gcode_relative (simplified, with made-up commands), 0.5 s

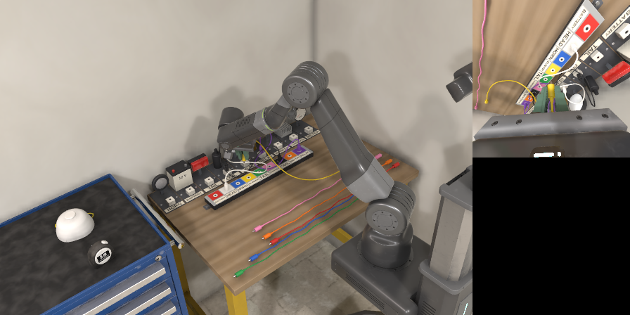R 637 108 169, 23 -30 -93, 79 62 0, 13. Base. Camera -547 872 1205, 68 -42 -59, -58 -81 -9

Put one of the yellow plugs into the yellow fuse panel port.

G91 G1 X25.7 Y-25.5 Z-72.4 A-12.6 B-10.0 C10.0 S0.0
